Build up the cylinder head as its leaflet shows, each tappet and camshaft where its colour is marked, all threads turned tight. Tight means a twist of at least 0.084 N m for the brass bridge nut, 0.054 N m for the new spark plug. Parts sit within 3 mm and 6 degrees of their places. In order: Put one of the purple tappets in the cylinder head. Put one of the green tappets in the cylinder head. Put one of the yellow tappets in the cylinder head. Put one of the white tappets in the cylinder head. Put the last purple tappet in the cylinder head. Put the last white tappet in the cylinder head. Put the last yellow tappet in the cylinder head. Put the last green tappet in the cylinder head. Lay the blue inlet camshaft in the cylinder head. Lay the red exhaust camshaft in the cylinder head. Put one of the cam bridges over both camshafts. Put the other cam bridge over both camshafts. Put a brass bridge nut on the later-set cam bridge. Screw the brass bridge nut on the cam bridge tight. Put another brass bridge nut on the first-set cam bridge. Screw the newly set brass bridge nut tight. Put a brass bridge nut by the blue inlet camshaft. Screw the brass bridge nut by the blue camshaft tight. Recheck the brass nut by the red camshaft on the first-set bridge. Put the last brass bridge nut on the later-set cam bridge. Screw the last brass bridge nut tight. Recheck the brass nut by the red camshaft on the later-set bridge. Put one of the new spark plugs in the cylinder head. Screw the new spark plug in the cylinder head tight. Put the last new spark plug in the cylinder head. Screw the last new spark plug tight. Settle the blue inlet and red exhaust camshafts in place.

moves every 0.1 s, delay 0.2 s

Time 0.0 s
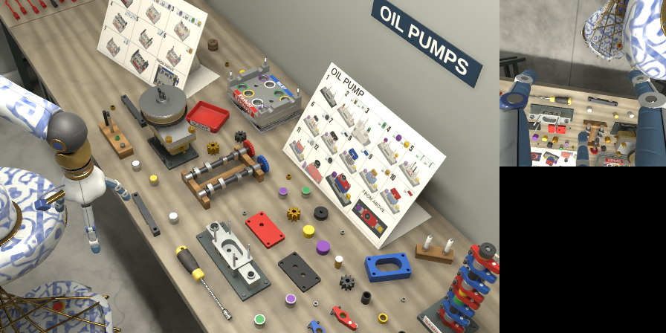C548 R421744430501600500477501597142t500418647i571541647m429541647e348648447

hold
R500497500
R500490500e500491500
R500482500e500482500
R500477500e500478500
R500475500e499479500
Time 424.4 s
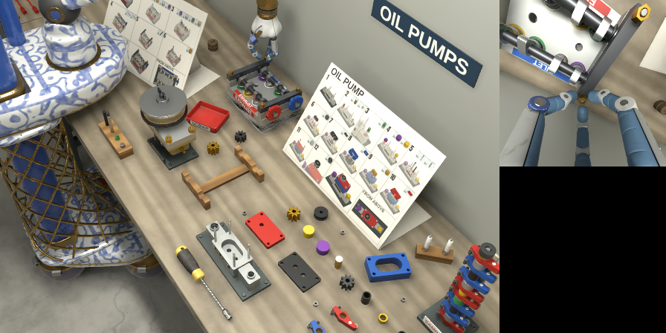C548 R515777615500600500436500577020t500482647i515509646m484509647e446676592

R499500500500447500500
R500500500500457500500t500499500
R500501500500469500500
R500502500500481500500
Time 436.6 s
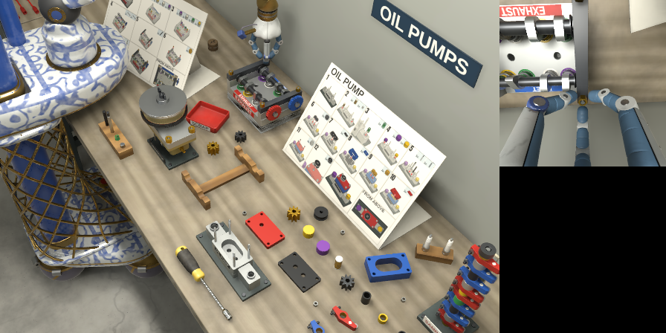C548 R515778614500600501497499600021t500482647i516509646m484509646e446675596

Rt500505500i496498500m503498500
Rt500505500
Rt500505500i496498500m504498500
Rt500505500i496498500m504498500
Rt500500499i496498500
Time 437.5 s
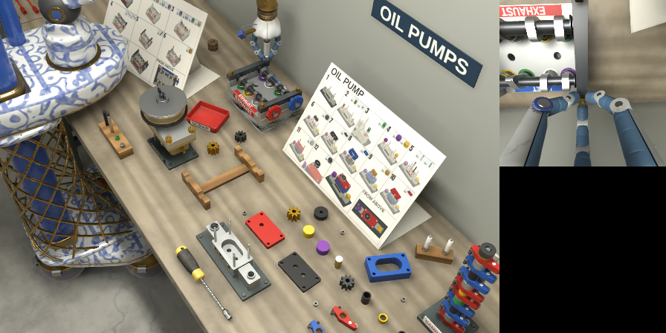C548 R515778615500600500497500600011t500486646i511506647m488507647e446675596

Rt500520488i478487483m523486483
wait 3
R500499501500501500500
hold
R500499500500501500500t500521488i477486482m524486482
R500499500500502500500t500523485i474484478m527484478
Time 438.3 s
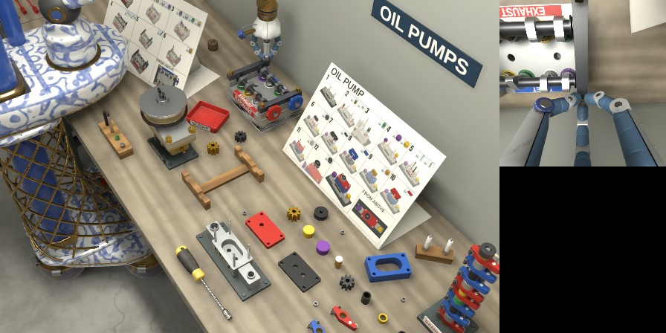C548 R515778614500600500498500600006t500489646i509506646m489506646e446675596

R500499501500504500500t500522486i475484479m526484480
R500499501500513500500t500519489i478486483m523486484
R500499500500523500500i478487483m522486484
R500499500500530500500
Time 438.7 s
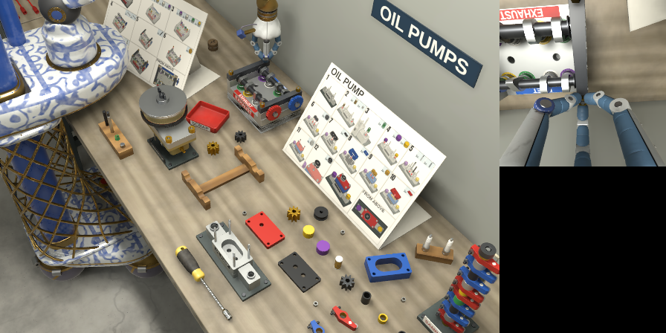C548 R515778614500600500502500600006t500489646i509505646m489506645e446675596

R500499500500535500500t500522487i475485480m525484481
R500499500500538500500t500524484i472483476m528482477
R500499500500539500500t500527482i470482472m530481473
R500499500500536500500
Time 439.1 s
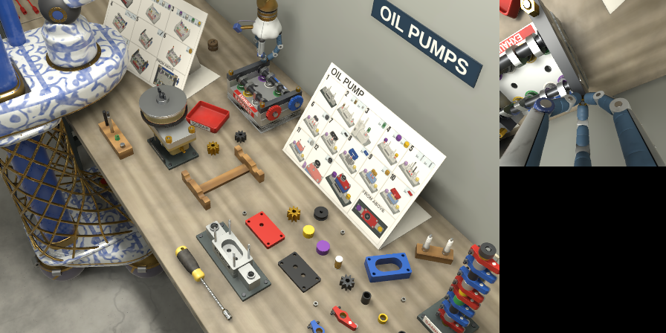C548 R515778614500600500544500590006t500489646i509505646m489506646e445675599

R500499500500531500500m530481474
R500499500500526500500t500522487i475486480m524484481
R500499500500523500500t500519489i477488483m520484484
R500498500500521500500i476490483m519483485
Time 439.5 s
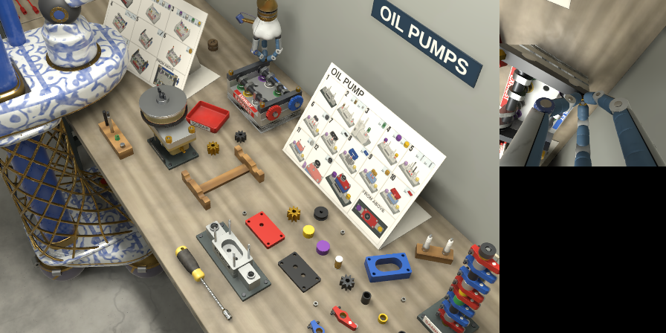C548 R515778614500600501584500554006t500489646i510504646m490507645e445675603

R500499501500519500500t500522487i472489479m521480482
R500499501500516500500t500521487i473490480m519481483
R500499501500514500500t500523485i470488477m522479480
R500499500500512500500t500526483i467487474m525478476
